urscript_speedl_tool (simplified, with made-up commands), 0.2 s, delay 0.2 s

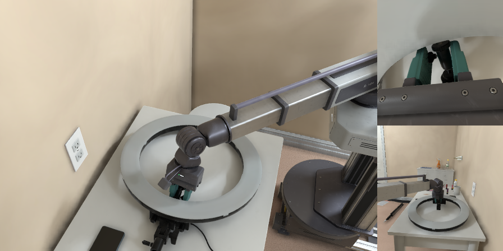R -20 869 558, -17 93 -32, -91 -2 42, 31. Camera 1680, 0 72 70, 100 -1 0

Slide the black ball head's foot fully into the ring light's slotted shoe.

speedl(in_tool([-0.002, 0.000, 0.006, 0.00, 0.00, 0.00]), a=5)
rq_move(255)
